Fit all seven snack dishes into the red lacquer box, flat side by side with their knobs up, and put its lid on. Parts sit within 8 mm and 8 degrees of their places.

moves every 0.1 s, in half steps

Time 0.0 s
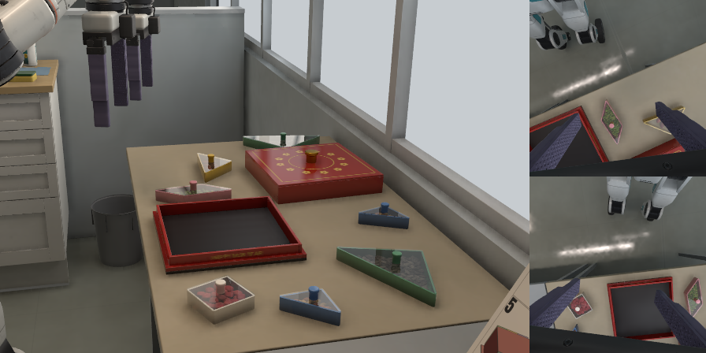C521 R437579527500600500501500600128e412542463 L433591619500600500501500600128e370514659

hold
B500500506
B500500521
B500500537
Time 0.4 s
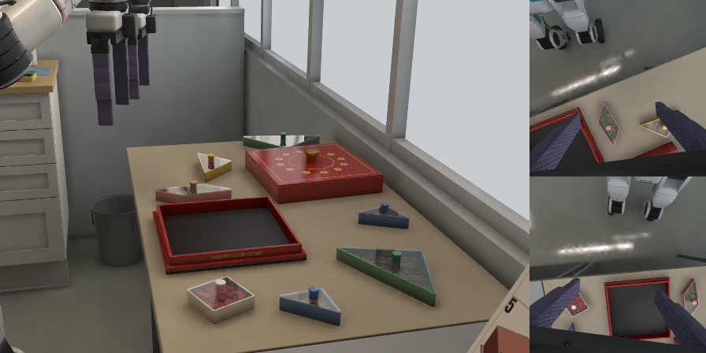C521 R438579531500600500497500600128e414542465 L430591623500600500497500600128e367514660

L499500504 B500500543
R500500503 B500500537
B500500521
B504500506
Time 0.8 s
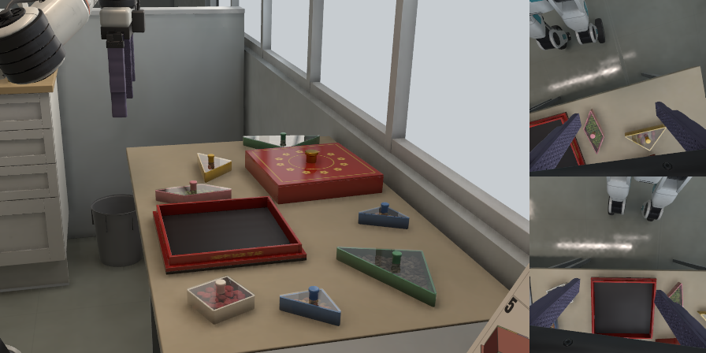C521 R439579541500600500488500599128e422541474 L422591633500600500488500599128e354514664

L501500496 B514500499
B527500498
R506502500 B540500499
B550500500
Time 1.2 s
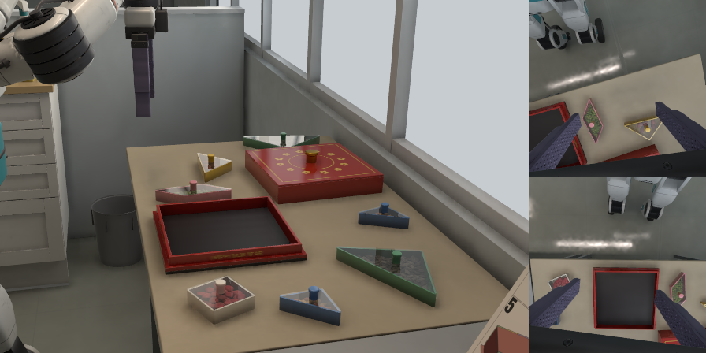C521 R452579542500600500488500599128e432541475 L435591634500600500488500599128e365514665

B557500500
B561500500
B563500499
B562500499
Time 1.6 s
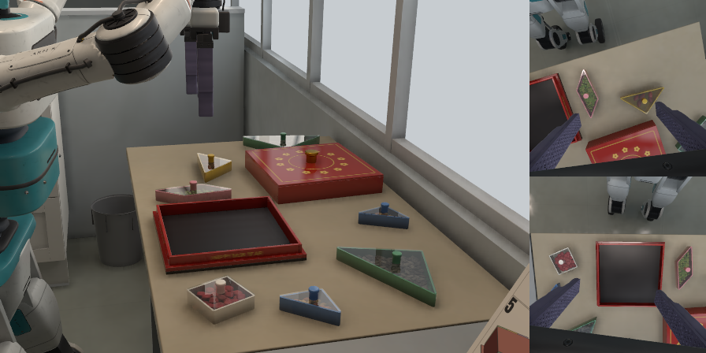C521 R475579545500600500488500599128e458541478 L459591636500600500488500599128e391514668

B558500500
B552500500
B543500500
B532500500
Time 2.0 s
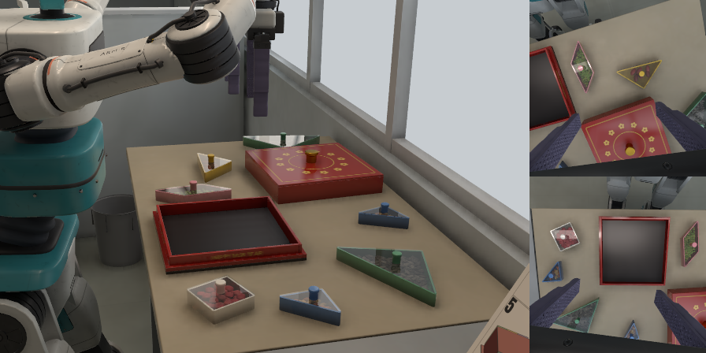C521 R501579548500600500488500599128e481541481 L484591639500600500488500599128e415514671

B519500500
B507500501
B500500508
B499500521
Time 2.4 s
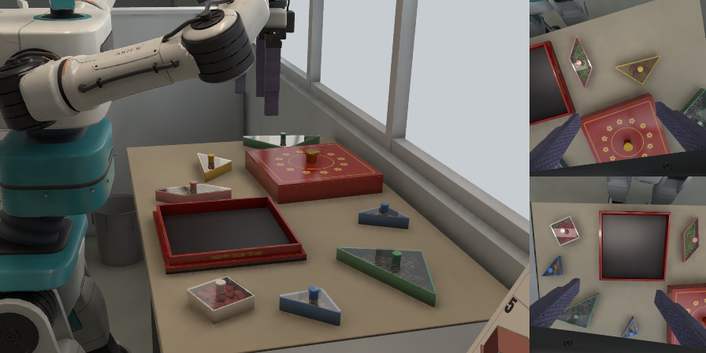C521 R503579549500600500488500599128e487542482 L486591640500600500488500599128e419514671

L500500503 B500500535
R501502504 B501500548
B501500558
L497500500 B500500566
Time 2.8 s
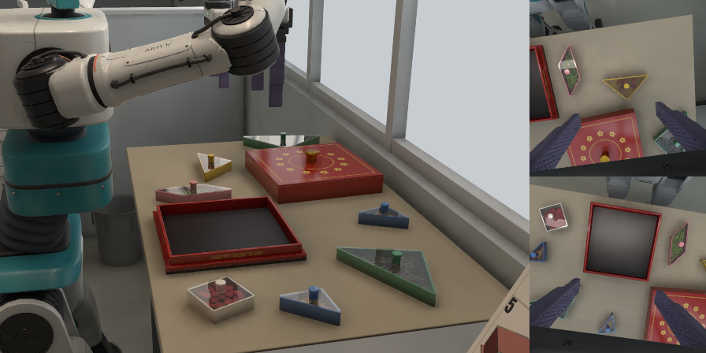C521 R503579567500600500472500596128e495542496 L471591654500600500472500596128e402514674

L497500500 B500500571
L499500501 B500500574
B500500573
B500500569
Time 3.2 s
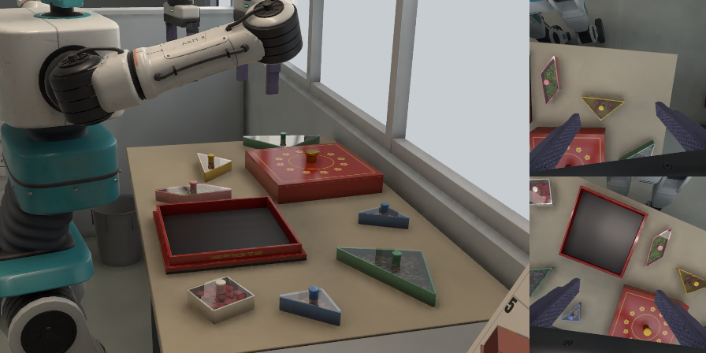C521 R497579591500600500451500587128e506542519 L447591669500600500451500587128e375514673

B500500563
B500500554
B500500543
B500500530
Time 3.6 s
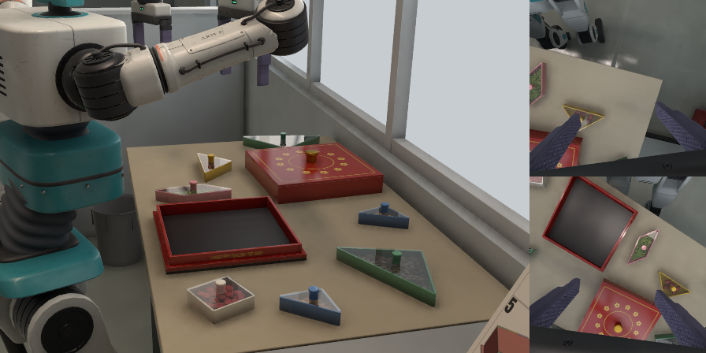C521 R490579606500600500439500579128e510541539 L428591676500600500439500579128e356514668

R501500499 L501500499 B500500516
R503500497 L504500499
hold
hold
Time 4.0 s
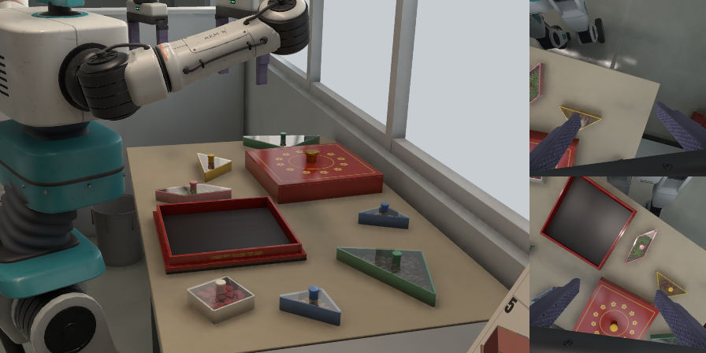C521 R490579607500600500437500578128e510542542 L427591676500600500437500578128e353514667

hold
hold
R487524501500500500460e500494494
R473552501500500500460e502488484
R458580502500500500460e499482487
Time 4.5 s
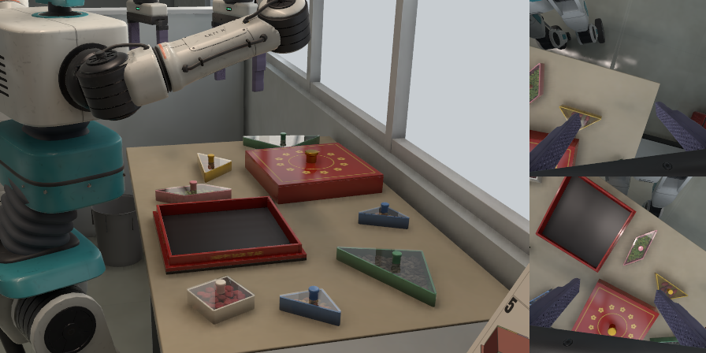C521 R487585608500600500437500578128e510540540 L427591676500600500437500578128e353514667

R448600503e500498500
R443610505500500500460e503524514
R443612505501500501460
R443612505501500501460
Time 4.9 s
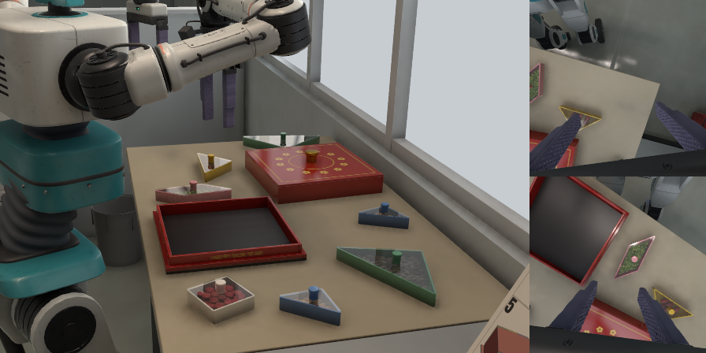C521 R475608608501600500437501578060e511544543 L427591676500600500437500578128e353514667

R443610505
R446604505
R456596503
R470572501
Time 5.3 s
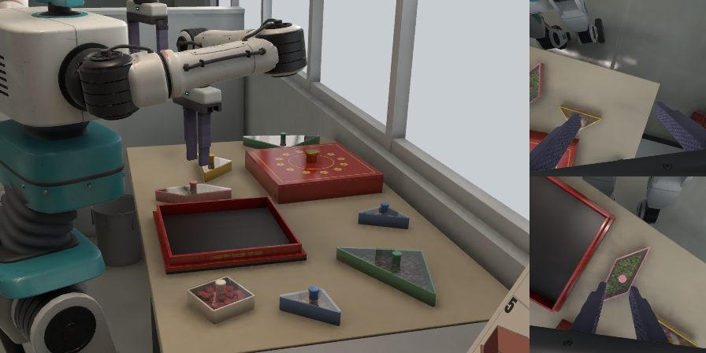C521 R464631609501600500437501578040e509555550 L427591676500600500437500578128e353514667

R483544500
R493520501
R499506501
hold
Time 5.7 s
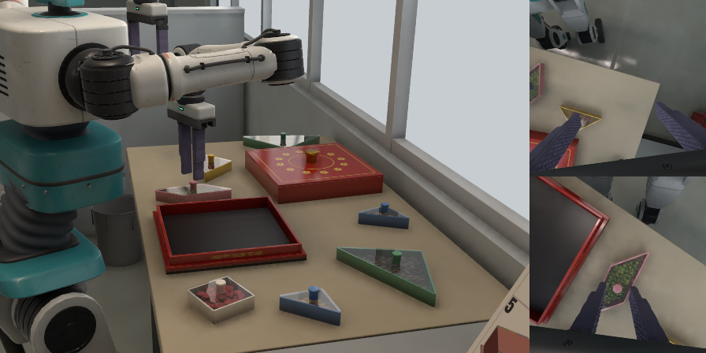C521 R461637609500600500437500578040e509558552 L427591676500600500437500578128e353514667

hold
hold
R500508500
R501518501
R501526501
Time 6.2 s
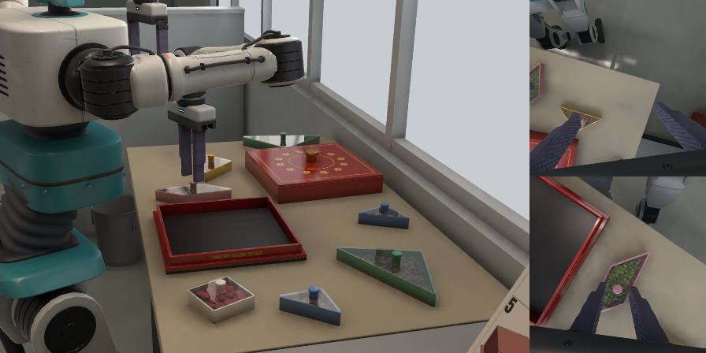C521 R462639609500600500437500578040e509559552 L427591676500600500437500578128e353514667

R500530500
R499524499
R500516500500500500460
hold
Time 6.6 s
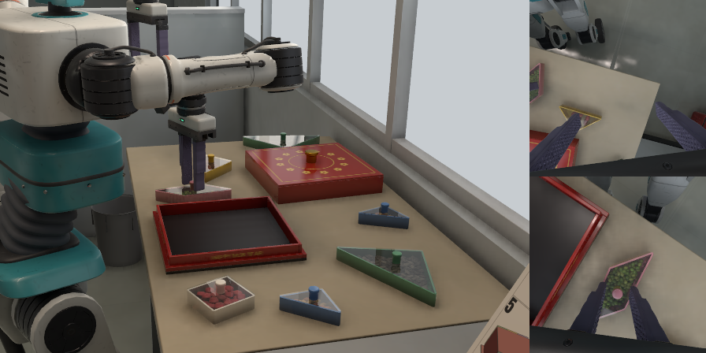C521 R462643609500600500437500578040e509562553 L427591676500600500437500578128e353514667

hold
hold
hold
hold
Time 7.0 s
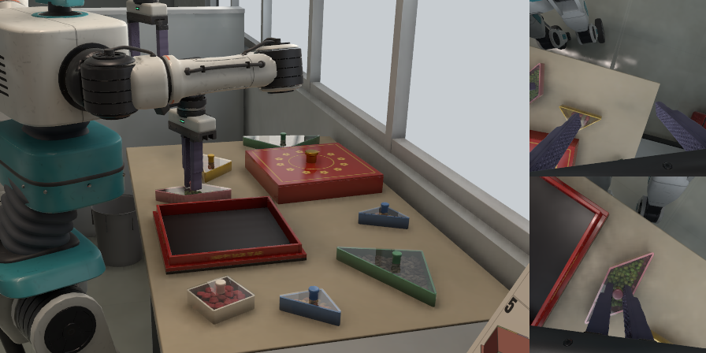C521 R462644609500600500437500578017e509562553 L427591676500600500437500578128e353514667

R500496500
R500472500e501476496
R501444499500502500500
R509424492500514500500
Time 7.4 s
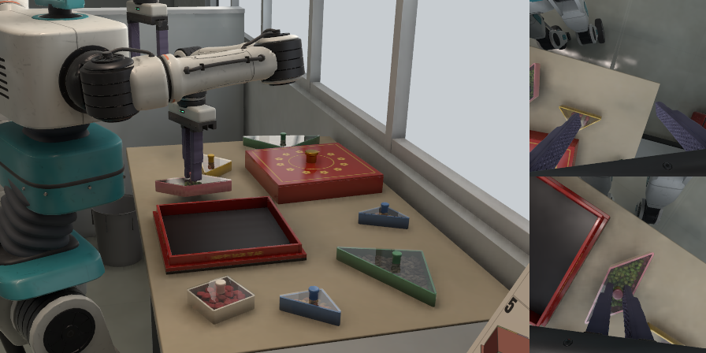C521 R462636609500600500439500579017e509558552 L427591676500600500437500578128e353515667

R517418483500528500500
R532440472500542500500
R543468461499552501500
R549488453499556501500
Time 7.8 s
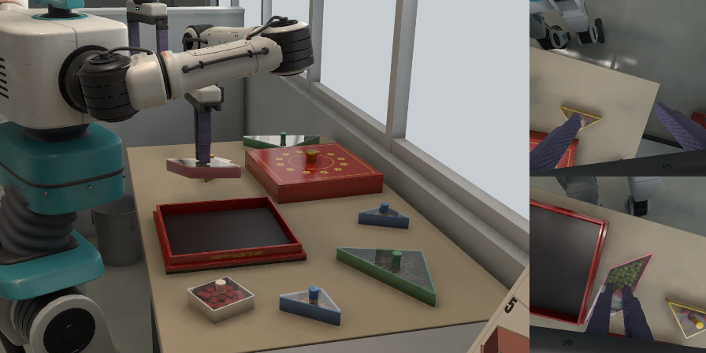C521 R470625602499600500469500595017e512552543 L427591676500600500437500578128e353514667

R552496453499558499500
R552500453499558499500
R552500453500558500500
R552498453500558500500e511494431
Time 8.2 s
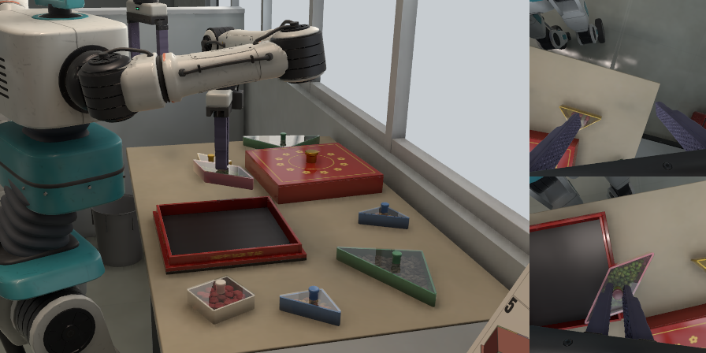C521 R481625592500600500512500599017e516552528 L427591676500600500437500578128e353514667

R550498451500556500500e505494436
R550500451499556499500e504498435
R550500451499558499500e501502432
R552500453500558500500e497504436
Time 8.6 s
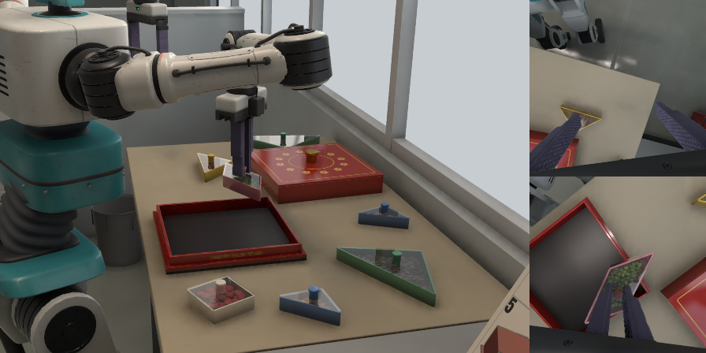C521 R492625582500600500553500585017e517551513 L427591676500600500437500578128e353514667

R550502454499556501500e495506438
R547510457499554501500e494508445
R540520461499552499500
R527530474499538499500
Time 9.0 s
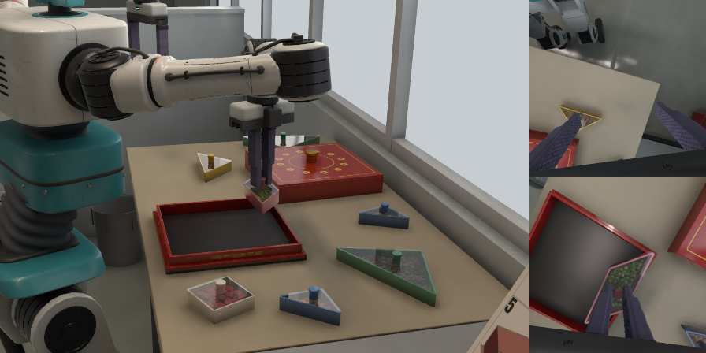C521 R501628573500600500580500560017e516553500 L427591676500600500437500578128e353514667

R514534486500522500500
R507526496500510500500
R501514501
R499504501
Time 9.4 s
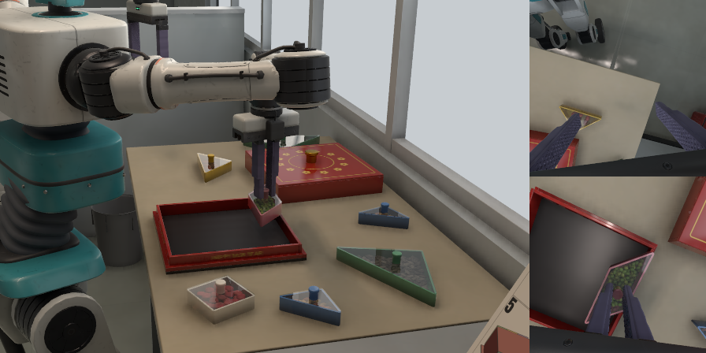C521 R503634572500600500586501551017e516556499 L427591676500600500437500578128e353514667

hold
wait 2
R500502500
R500506500
R500508500
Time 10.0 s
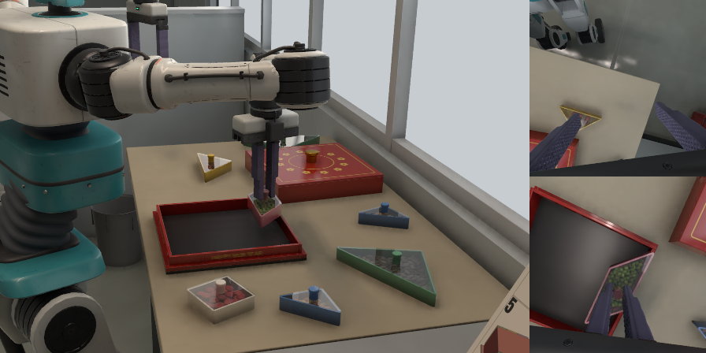C521 R503634572500600500586500552017e516556499 L427591676500600500437500578128e353514667

R500508500
R500510500
R500512500
R500512500
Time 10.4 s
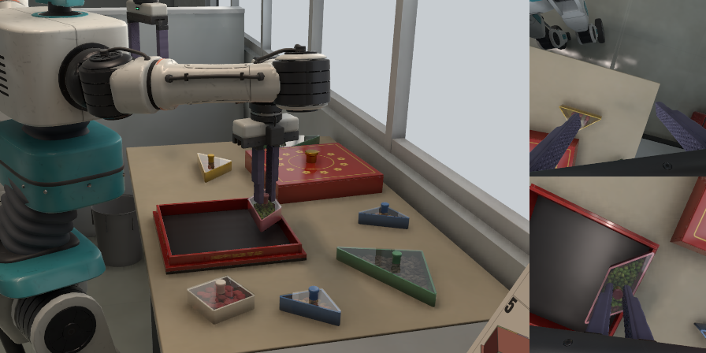C521 R503637572500600500586500552017e517557499 L427591676500600500437500578128e353514667

R500510500
R500510500
R500510500
R500510500
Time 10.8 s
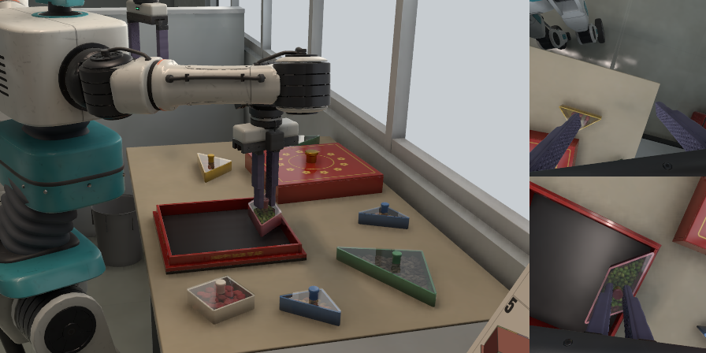C521 R503639572500600500586500552017e517558499 L427591676500600500437500578128e353514667

R499510501
R499510501
R500510500
R501510499500500500523
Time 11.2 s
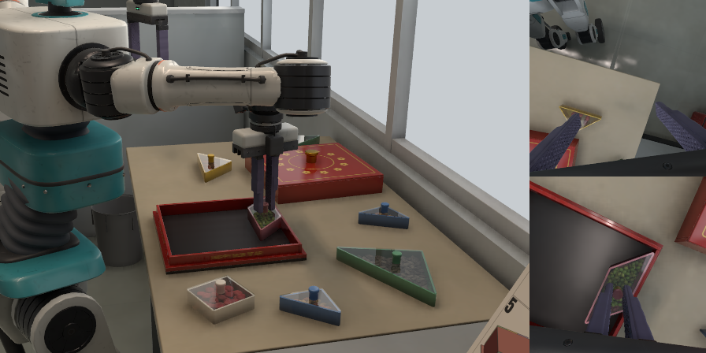C521 R503642572500600500586500552017e517559500 L427591676500600500437500578128e353514667

hold
hold
R500502500
hold
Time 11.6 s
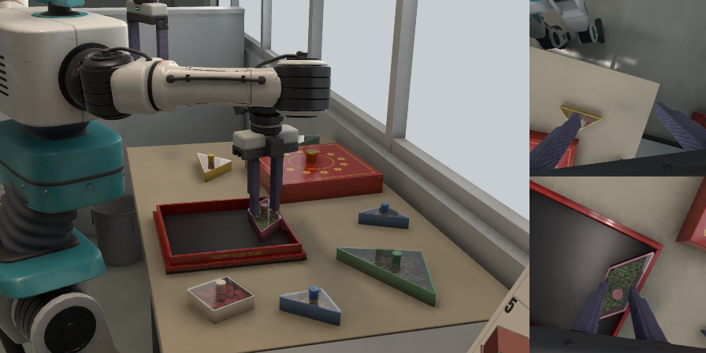C521 R503642572500600500586500552040e517560500 L427591676500600500437500578128e353514667

hold
hold
hold
R503476497
R512454489
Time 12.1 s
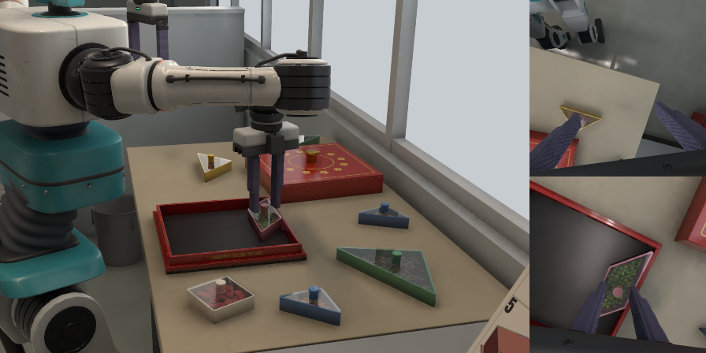C521 R504639571500600500586500552040e517559499 L427591676500600500437500578128e353514667

R539452468
R567466443e480490436
R583482431e474494427
R586494428
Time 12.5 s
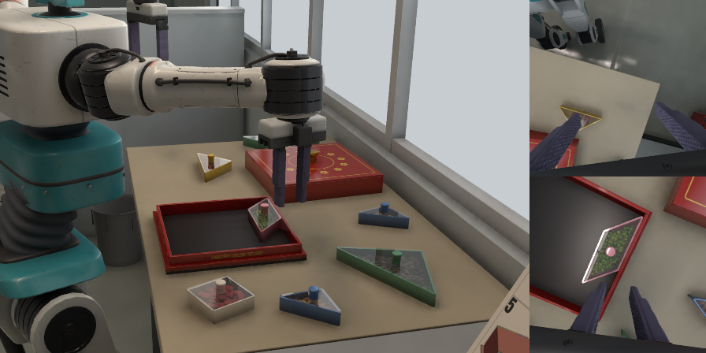C521 R516633561499600500586500552040e513557487 L427591676500600500437500578128e353514667

R588500429
R588500429
R586500428
R586500428
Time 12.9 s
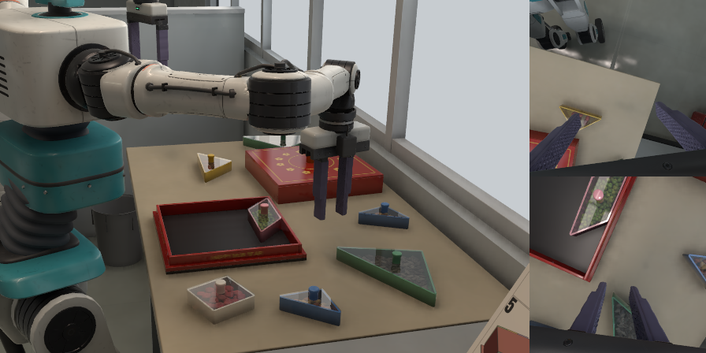C521 R537633544499600500586501552040e508559476 L427591676500600500437500578128e353514667

R588500427
R589500428
R588500429
R586500431e500492503
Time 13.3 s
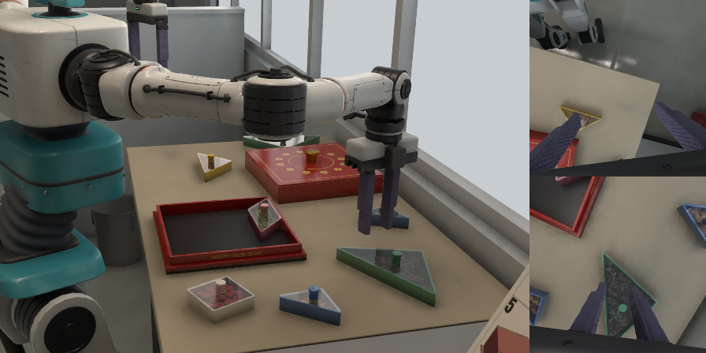C521 R557633528499600500586501552040e506561473 L427591676500600500437500578128e353514667

R582504432
R575508439
R552518458
R529520481
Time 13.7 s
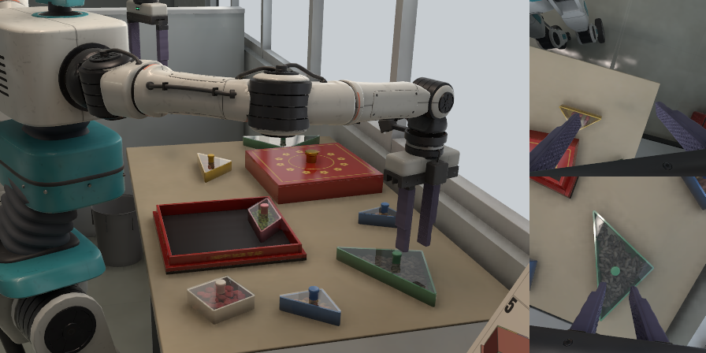C521 R570635517499600500586501551040e508560476 L427591676500600500437500578128e353514667

R511514495
R503506500500500497500
hold
hold
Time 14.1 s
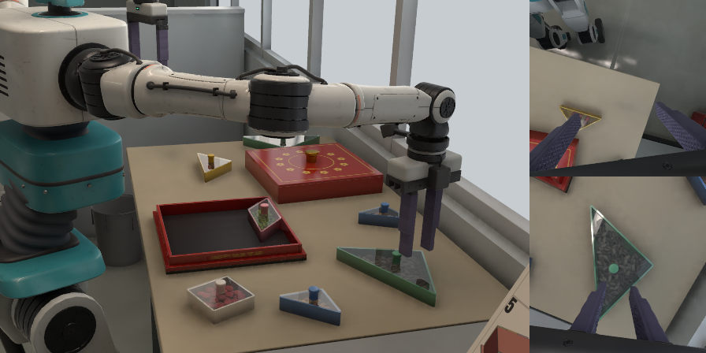C521 R571637517500600500586500551040e508561476 L427591676500600500437500578128e353514667

R490498510
R480500517
R474500519
R474504519
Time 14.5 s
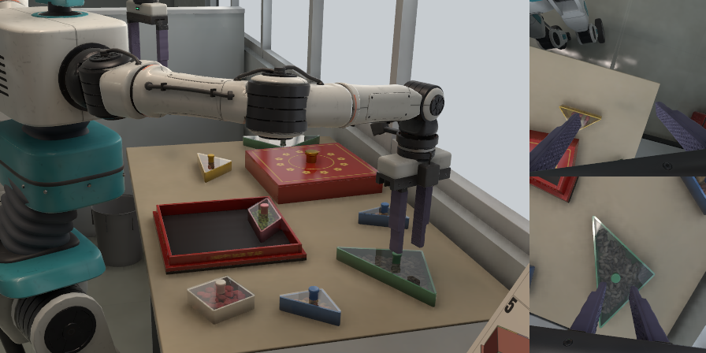C521 R567637520500600500586500552040e507561475 L427591676500600500437500578128e353514667

R478510518
R484516512
R491524506
R499530501
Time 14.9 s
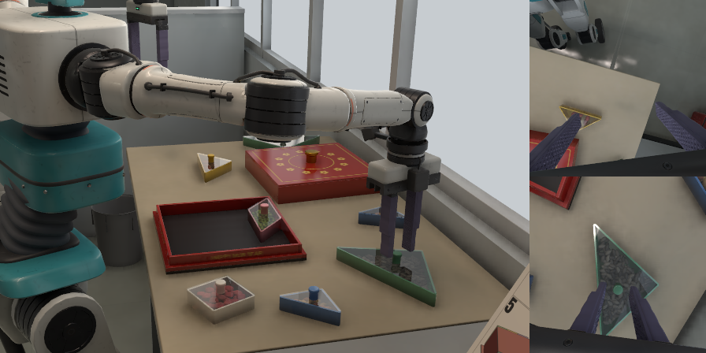C521 R564641522500600500586500551040e507561474 L427591676500600500437500578128e353514667

R500528500
R500518500500500500460
R500508500
hold
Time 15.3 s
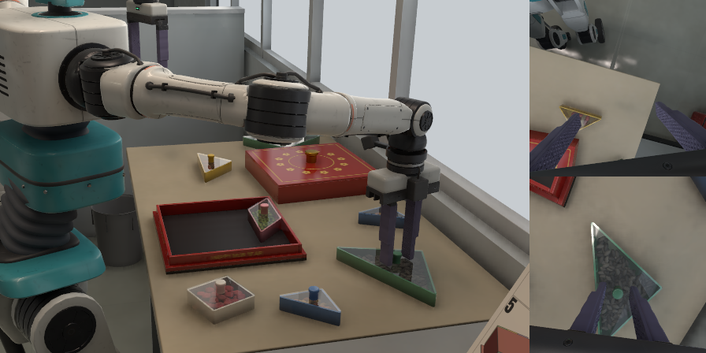C521 R564644523500600500586500551038e507562475 L427591676500600500437500578128e353514667

R500500500
hold
hold
R500496500
R500474500
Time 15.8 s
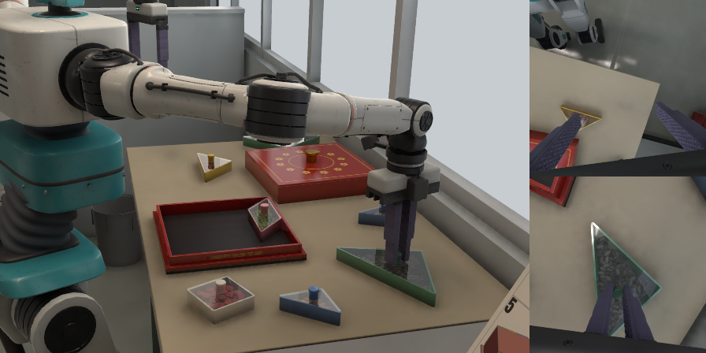C521 R564644522500600500586500551017e507562475 L427591676500600500437500578128e353514667

R499446501500502500500
R487420510500512500500
R474408519500522500500
R450432534500538500500
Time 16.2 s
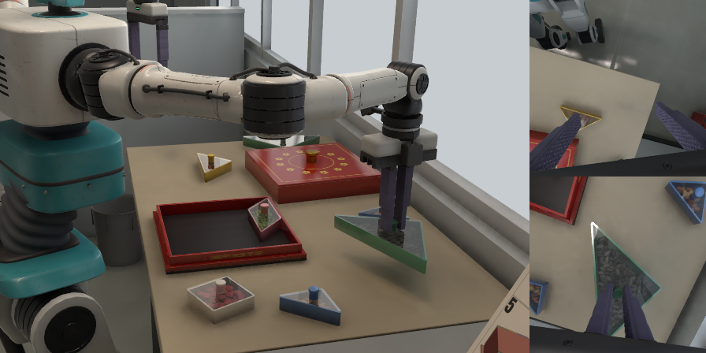C521 R561629524500600500590500544017e506560473 L427591676500600500437500578128e353514667

R428468547500550500500
R418490554500554500500
R416496557501556501500e497494497
R414498558501556501500e503490506
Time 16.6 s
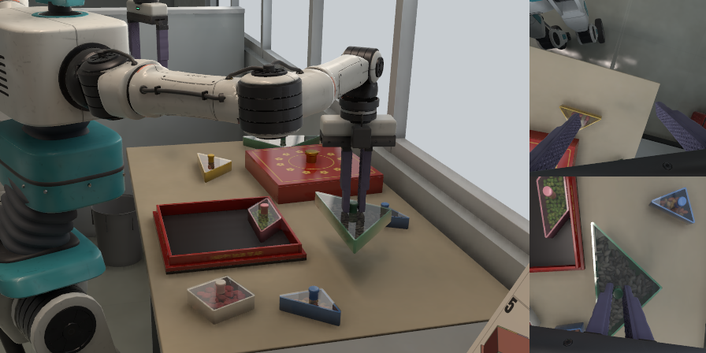C521 R542625537501600500600499500017e505559471 L427591676500600500437500578128e353514667

R414498558501556501500e506492509
R416500557501556501500e510492516
R416500557501556501500
R416500557500556503500
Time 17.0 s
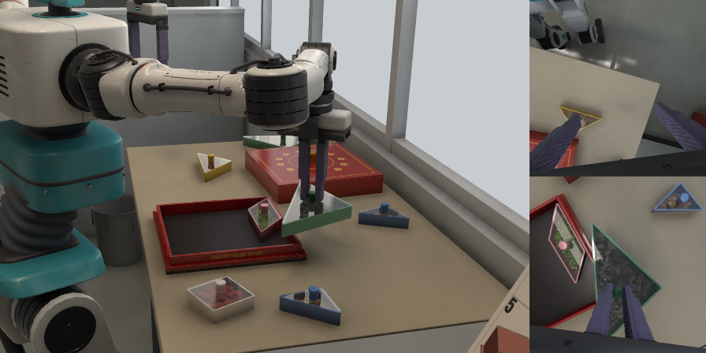C521 R524625549501600500591499459017e507557474 L427591676500600500437500578128e353514667

R416498557501556501500
R416498557501556501500
R416498557501556501500
R416498557501556501500
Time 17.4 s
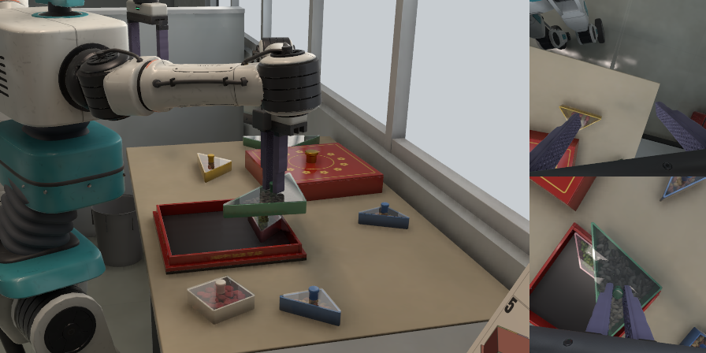C521 R508625559501600500570499429017e512555484 L427591676500600500437500578128e353514667

R416498557501556501500e523480570
R416498557501556501500e520474581
R417500555500556500500e518476585
R420510552500554500500e514484589
